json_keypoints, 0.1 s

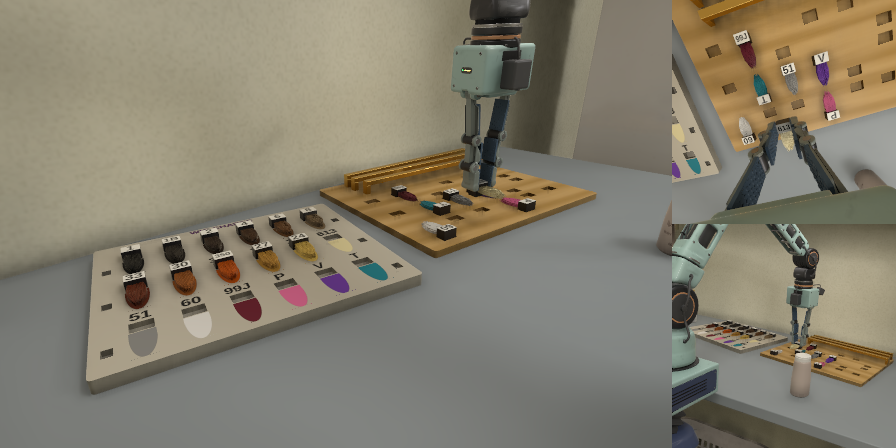R 502 -143 84, 2 -1 -100, -16 -99 1, 23. Base. Camera 156 405 275, 73 -56 -40, -62 -78 -4
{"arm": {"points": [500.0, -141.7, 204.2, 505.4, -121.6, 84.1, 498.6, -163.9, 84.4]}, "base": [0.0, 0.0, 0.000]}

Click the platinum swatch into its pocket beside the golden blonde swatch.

{"arm": {"points": [515.2, -90.5, 204.2, 518.0, -80.4, 84.3, 514.6, -100.3, 84.2]}}
